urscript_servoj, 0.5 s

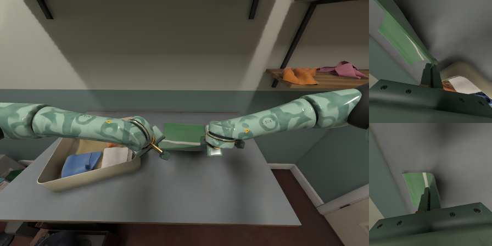R joints 108 27 -118 116 -148 80 166, 507 -104 137, 52 0 -85, -85 -3 -52, 3. L joints 103 36 -109 122 79 -88 161, 490 126 150, 51 -1 -86, -56 76 -34, 3. Torso joints 333. Base. Head 0 40. Camera 154 0 559, 77 0 -64, 0 -100 0
servoj([1.8901, 0.4768, -2.0581, 2.0228, -2.5829, 1.3932, 2.9015]) # right
rq_move(249) # right
servoj([1.7934, 0.6268, -1.9020, 2.1250, 1.3818, -1.5315, 2.8081]) # left
rq_move(249) # left
set_torso([0.333])
set_base([0.000, 0.000, 0.0000])
set_head([0.0010, 0.6983])

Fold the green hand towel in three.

servoj([1.7395, 0.4881, -2.0450, 2.0848, -2.6051, 1.4444, 2.9156]) # right
rq_move(254) # right
servoj([1.6867, 0.6158, -1.9708, 2.1984, 1.3699, -1.5348, 2.8930]) # left
rq_move(253) # left
